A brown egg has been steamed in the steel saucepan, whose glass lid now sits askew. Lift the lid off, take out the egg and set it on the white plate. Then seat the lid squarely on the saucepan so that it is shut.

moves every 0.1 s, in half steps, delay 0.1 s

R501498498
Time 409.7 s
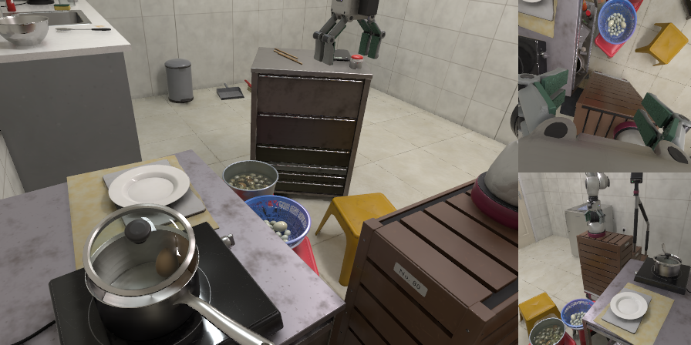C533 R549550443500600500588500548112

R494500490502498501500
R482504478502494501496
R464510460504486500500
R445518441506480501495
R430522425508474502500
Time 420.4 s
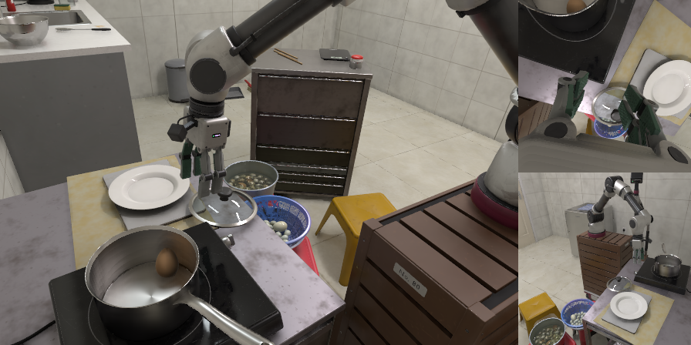C533 R471599399489599498435494576060

R473478419501462494500
R471486419504462493500
R473492415503462495497
R474496418503464495500
R475502420503464495500
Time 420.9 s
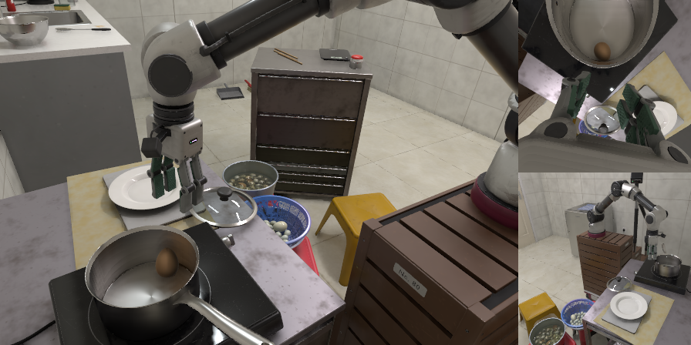C533 R464595378496600498414497551056

R478512433503468495500
R484520447502474496500
R492520467501482498500
R496514478500488500500
R498506490
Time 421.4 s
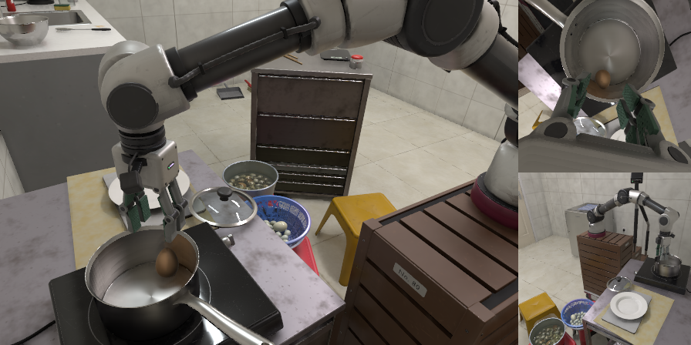C533 R459599365500600500404500529056

R500500496
R503498499500500500500
hold
hold
R503496499
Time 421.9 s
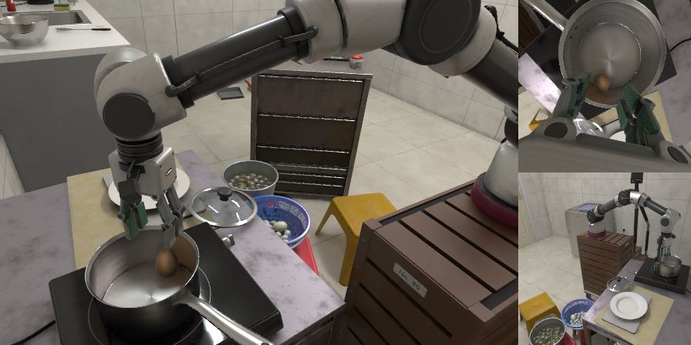C533 R458600364500600500404500528056

R503498499
R504508497498498499500
R504524497496496496500
R502544496494496495500
R502562496494496495500
R504570496495496497500
R504570497
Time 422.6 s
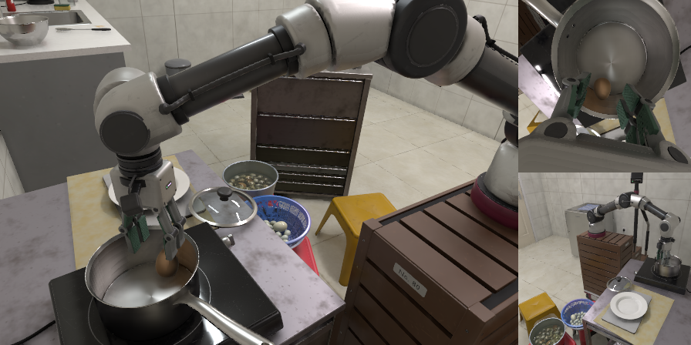C533 R458611363504600496403505525056

R504560500
R503548499
R503534499
R503524499
R503512499
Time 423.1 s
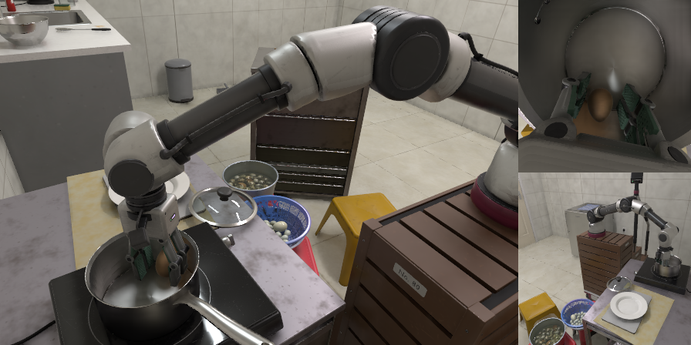C533 R458624363504600495403505524056

hold
hold
R503496499500500500483
hold
hold
hold
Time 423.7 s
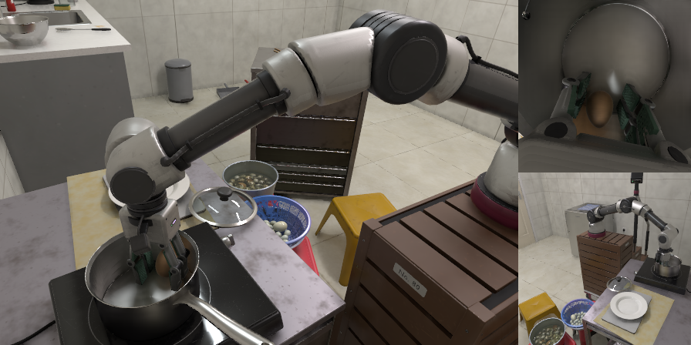C533 R458626363504600495403505524055

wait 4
R503496499500500500503
hold
R503496499500500500497
hold
hold
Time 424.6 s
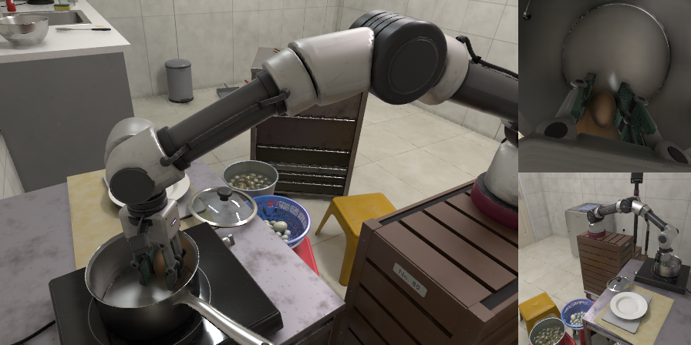C533 R458626363504600495403505524043

R502498501500500500495
hold
hold
hold
R499488488
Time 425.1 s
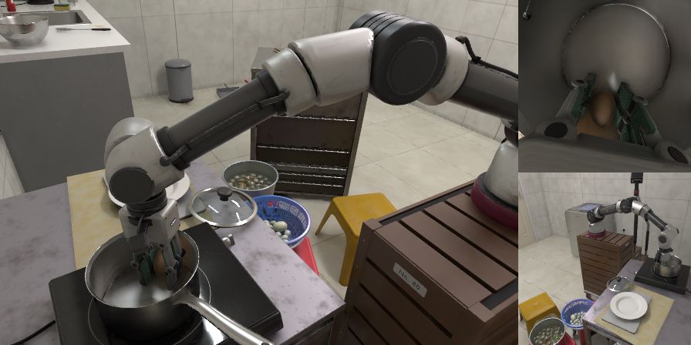C533 R458626363504600495403506524040

R496480480
R495476475
R496480480
R498486486
R501492494
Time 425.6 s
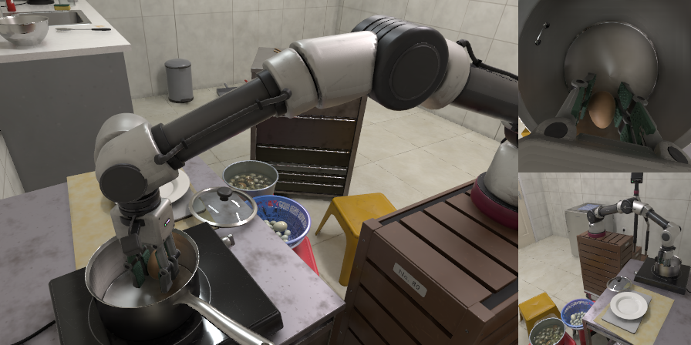C533 R457622359504600495403505524040

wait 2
R503496499
hold
R503492499
R503480499
R501466498
R502452496
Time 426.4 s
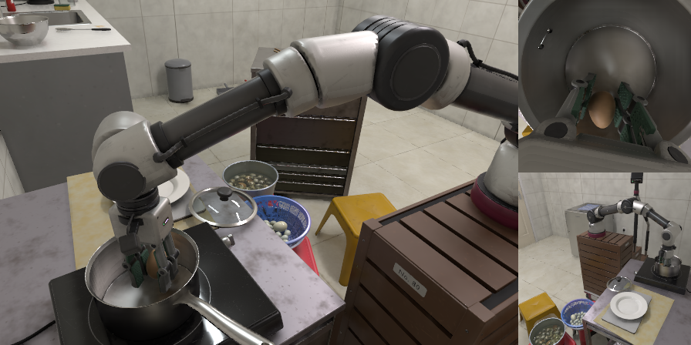C533 R457620358504600495403505524040

R502444496
R502440496
R501440498
R501440498
R501442503500502500500
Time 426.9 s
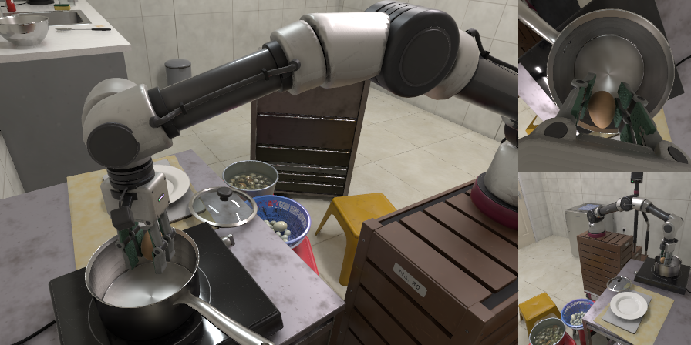C533 R456608358504600495403505524040

R498444513499506502500
R493448523498512504500
R488462541497520505500
R484476555496526507500
R482486563496530509500
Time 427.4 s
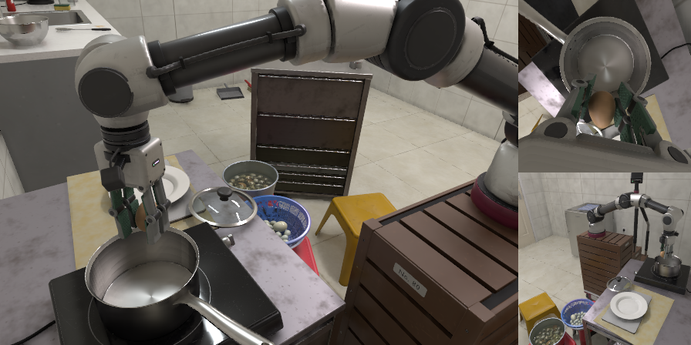C533 R454595364501600493406503534040

R478494565496530512500
R480500566496530512500
R480502566497530510500
R481506564496532509500
R479508563495532511500
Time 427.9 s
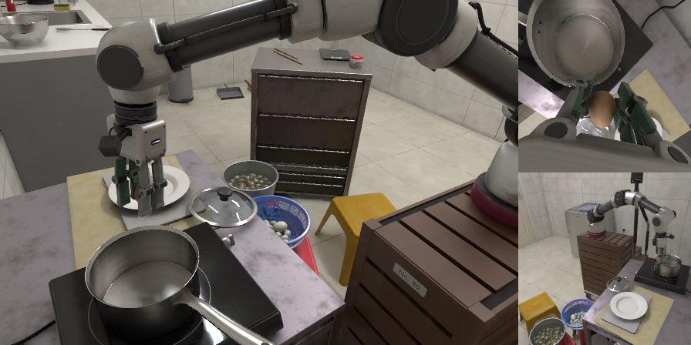C533 R449595379491599491417498556040

R479510568496532512500
R481514569496532512500
R481518569496534512500
R479522568496534512500
R479524568496534512500
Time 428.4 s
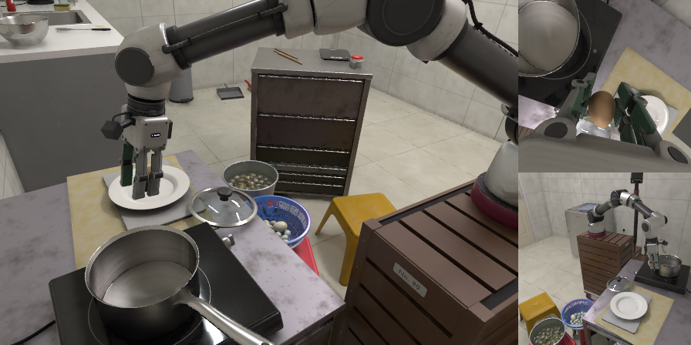C533 R443599398478597491439493579040

R479526568496534512500
R480524566496534512500
R481526569496534512500
R481528569496534512500
R481528569496532512500
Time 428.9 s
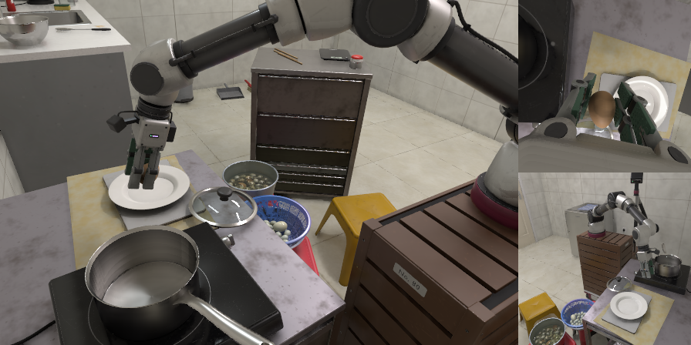C533 R438607416467594496466492594040

R480526566496532512500
R479524568496534512500
R479526568495534511500
R479526568496534513500
R481528569496534512500
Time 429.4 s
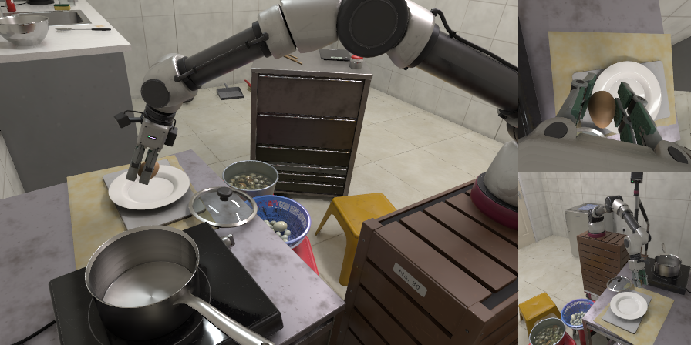C533 R432614433458591502495495600040

R480526566496534512500
R480534566496532512500
R481544560497528510500
R487556549499518506500
R493560532500508504500
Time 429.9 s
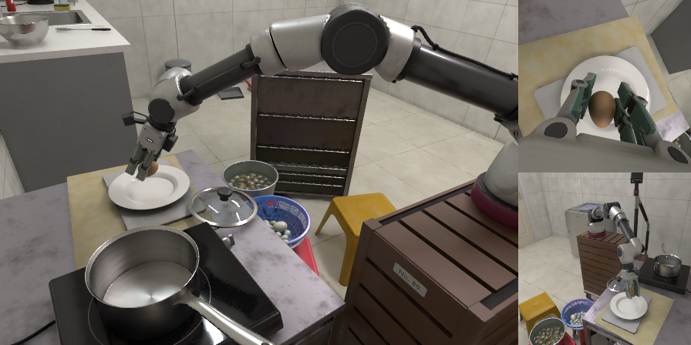C533 R427624450453587511522499597040

R498548517
R500532509
R500514504
hold
hold
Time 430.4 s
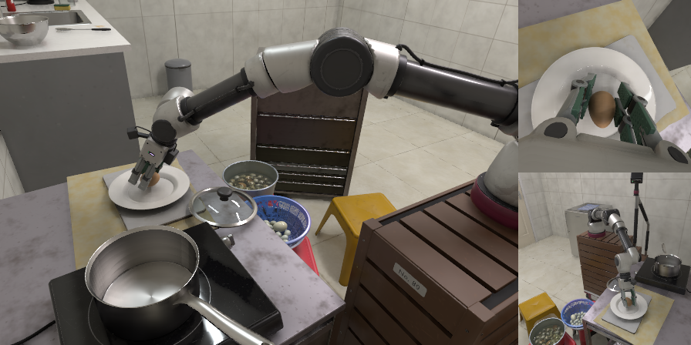C533 R425634454452587512524500597040

R503496499500502500500
R503496499
hold
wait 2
R503498499
R503500499
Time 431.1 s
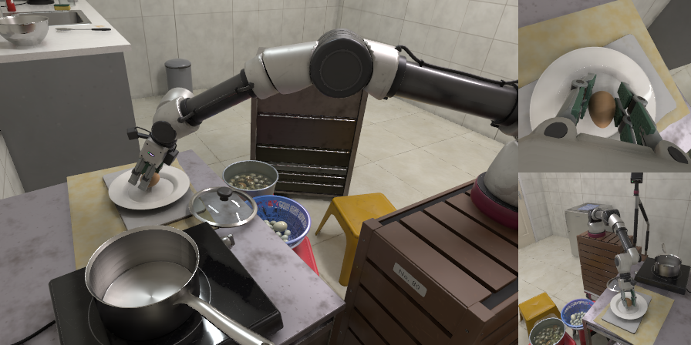C533 R425634454452587513525500597040

R503502499
R503504499
R503504499
R503504499
R503504499
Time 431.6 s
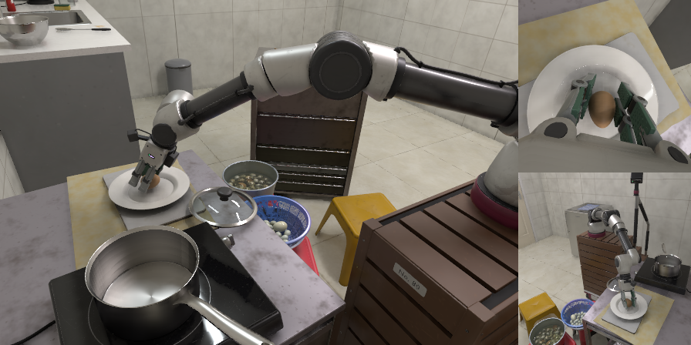C533 R425636454452587513525500597040

R503504499
R503502499500500500519
R503496499
hold
hold
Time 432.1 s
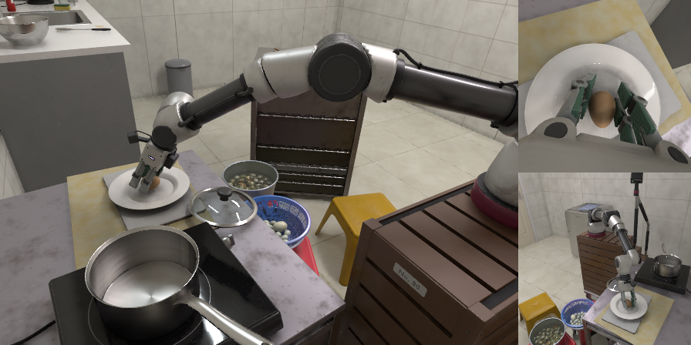C533 R425637454452587513525500597040

hold
hold
hold
hold
hold
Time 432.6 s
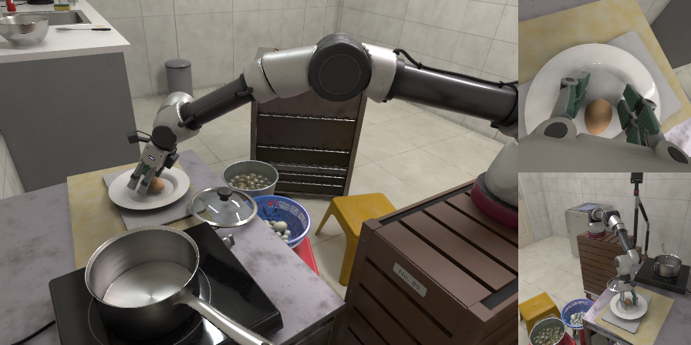C533 R425637454452587513525500597059

hold
R503480499
R503458499
R510426498
R523412494499500497503
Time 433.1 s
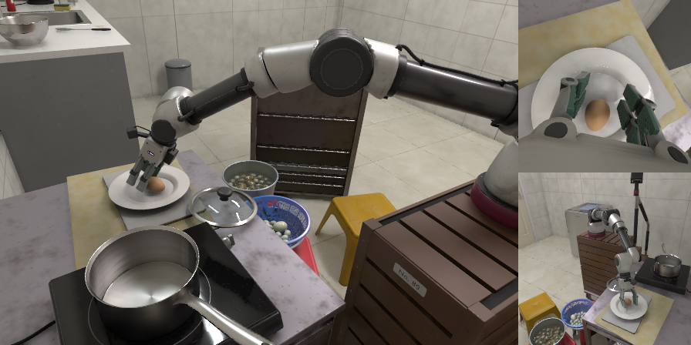C533 R426630454452587513525500597059

R555424483497498492500
R589454473496498487505
R613476467495496484500
R618488465494496481508
R620494466494498481500
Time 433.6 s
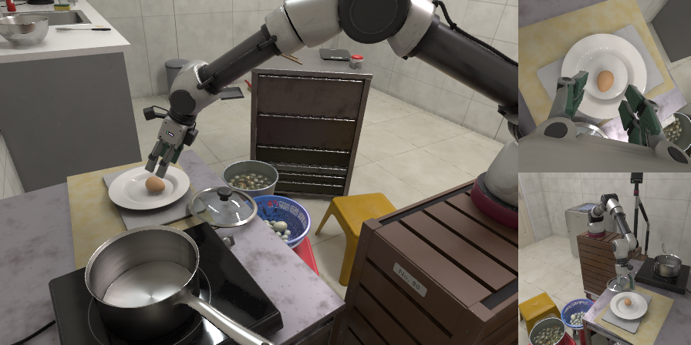C533 R444619448459591509523501597066

R620496466494498481500
R620494466494496481500
R615496466494496481504
R600504470495498484500
R582512474495498484500
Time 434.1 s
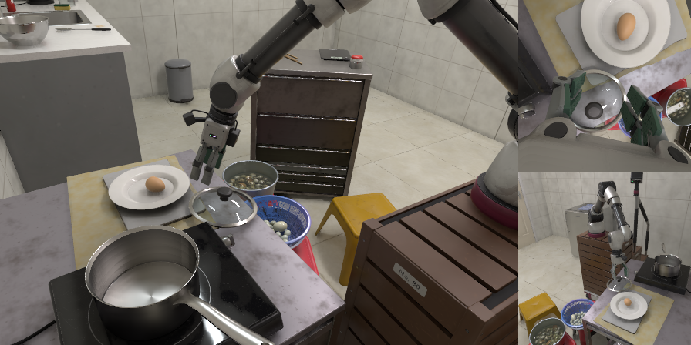C533 R473619440472596504521502598071

R558518482
R537518489497498492500
R519512494
hold
R504498497
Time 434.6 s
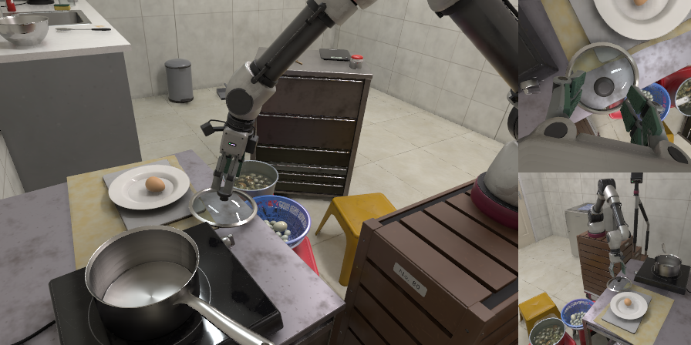C533 R484623436478598501520503598071

hold
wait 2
R502508501499500502497
R499520502498500504493
R497534501497500505500
R496538500496500503491
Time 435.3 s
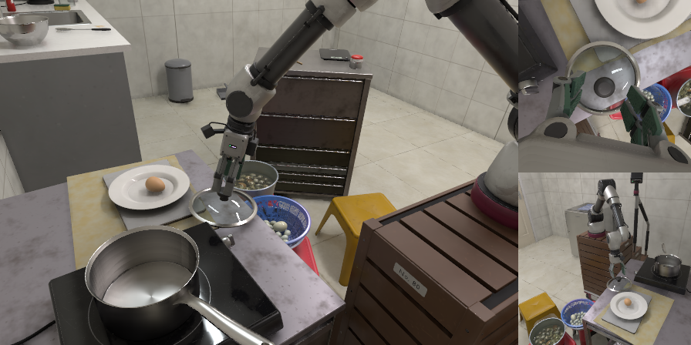C533 R483625437478597500520504598071

R496532500
R498522499499500502500
R501508498
R503502499
hold
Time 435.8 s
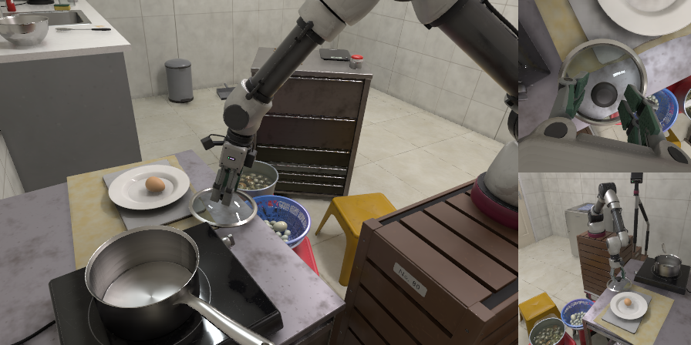C533 R482633437476597499519506598062

R500498500500500500463
hold
R503496499
hold
hold
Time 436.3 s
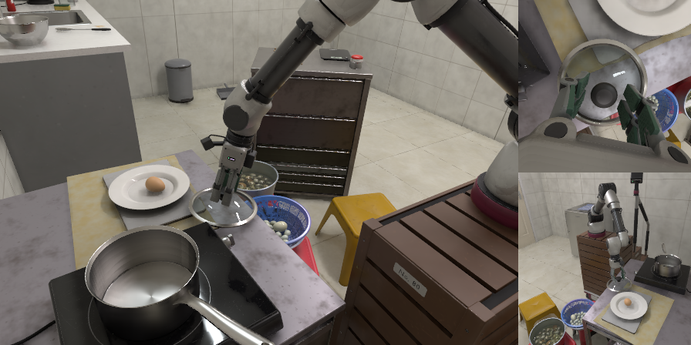C533 R482633437476597499519506598041

hold
hold
hold
R501482498
R501462498
R500432500
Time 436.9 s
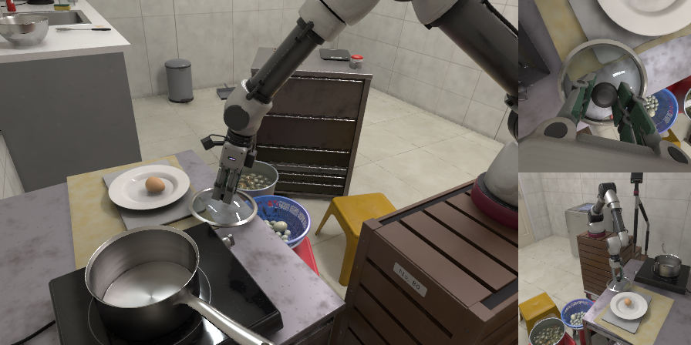C533 R482631437476597499519506598038

R502408501
R503390499
R502384496
R497384487
R493390474501500498500
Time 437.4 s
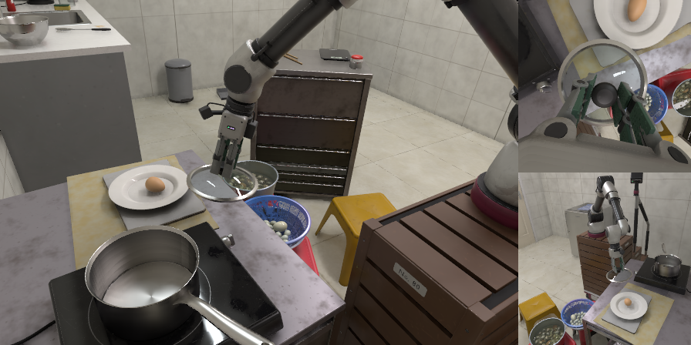C533 R482610436476597499519506598038

R485402450
R480418429501500498500
R474444409502500496500
R471466398502500496500
R469486393502500496500
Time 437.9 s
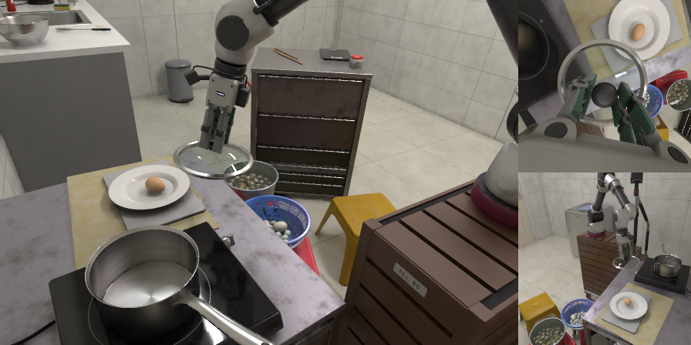C533 R478589423478598500520504598038

R471492394
R472496392499500497500
R470496391500498496500
R470496391502498496500
R469496393502500496500
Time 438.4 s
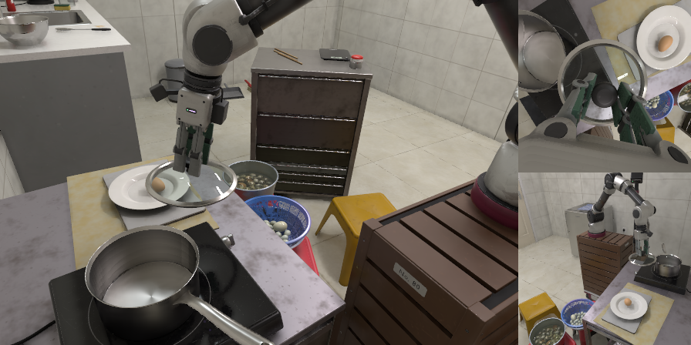C533 R468587393483598502520502598038

R471496394
R471496394502500496500
R471496394
R472498396501500498500
R476508414499500497500
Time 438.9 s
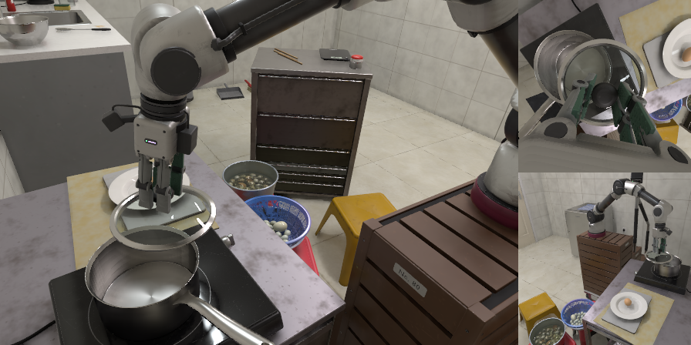C533 R459587366486599504520499598038

R482518433
R489522459
R496518476
R500510491
hold
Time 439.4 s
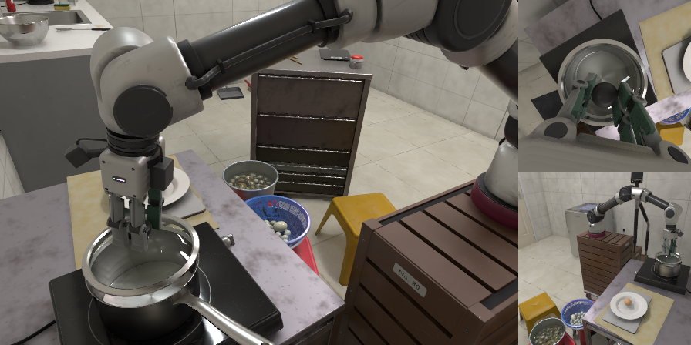C533 R455592354487599503520499598038

hold
R503494499
hold
R503496499
hold
R504502502
R504508502
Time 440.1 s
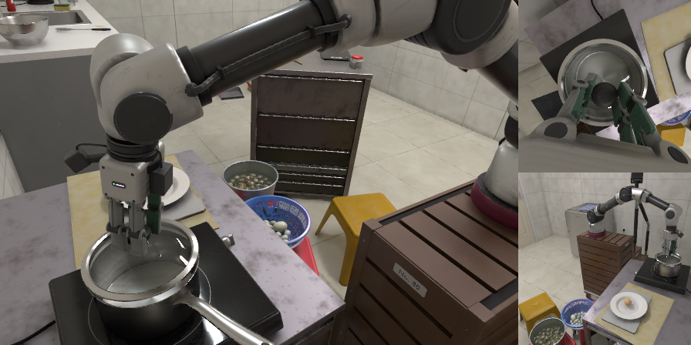C533 R455593353487599503520499598038

R504512502
R504512500
R503510499
R503508499500500500534
hold
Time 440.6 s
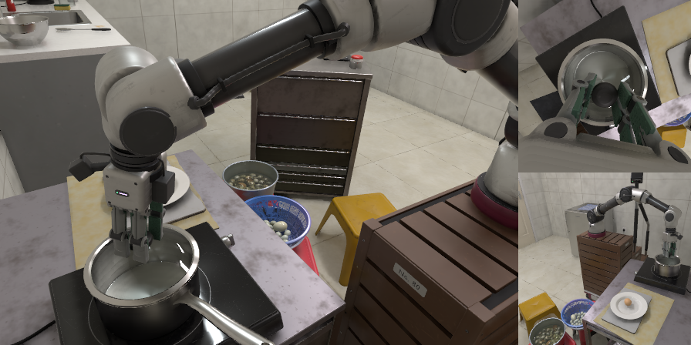C533 R455597353486599503520499598038

hold
hold
hold
hold
hold
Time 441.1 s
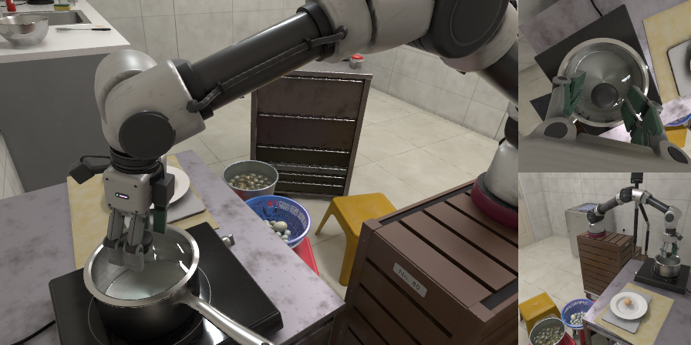C533 R455597354487599503520499598072

hold
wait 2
R505480498502500501504
R507462499502500501516
R516432499
R528414503500500500528
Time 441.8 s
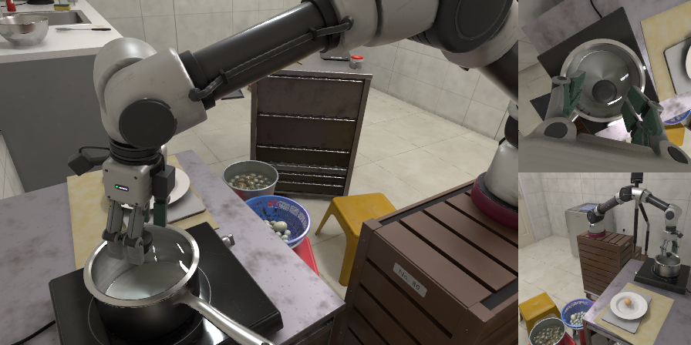C533 R456593354487599504520499598073

R546404507
R560410514500500500510
R561420517
R553434515501500498504
R538454510
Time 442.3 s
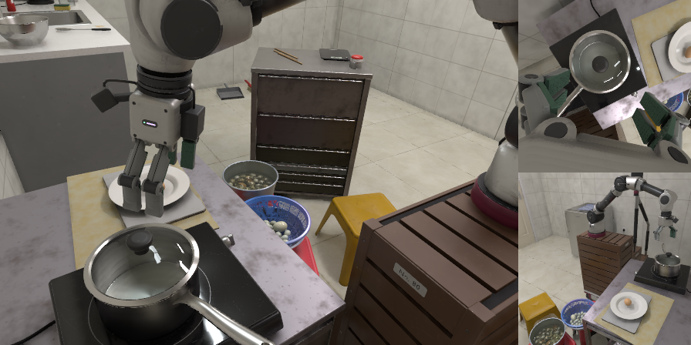C533 R468571357486599504520499598111

R527470505
R515482501
R509490500
hold
hold
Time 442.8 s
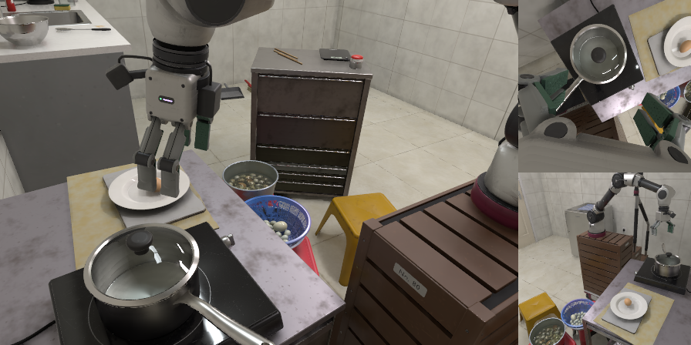C533 R472566358487599504520499598112

hold
hold
hold
hold
hold
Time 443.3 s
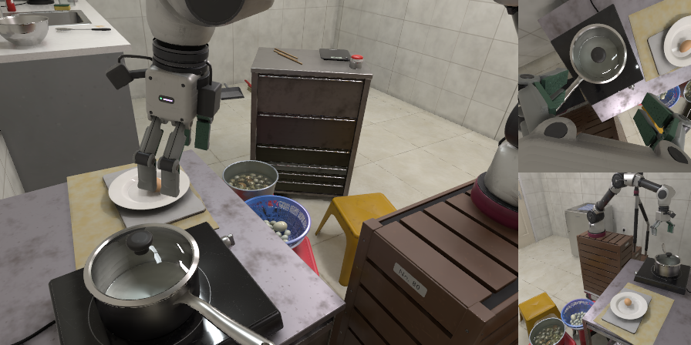C533 R472566358487599504520499598112

hold
hold
hold
hold
hold
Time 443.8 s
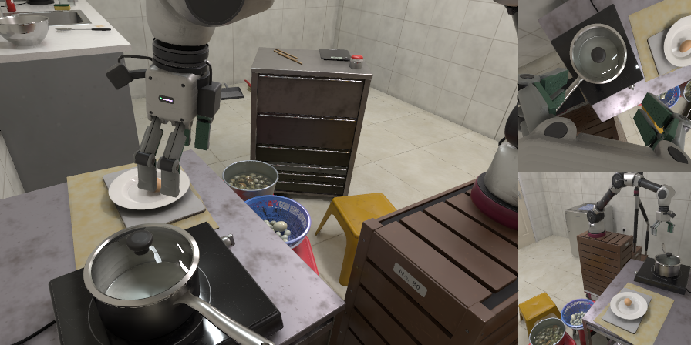C533 R472566358487599504520499598112

done
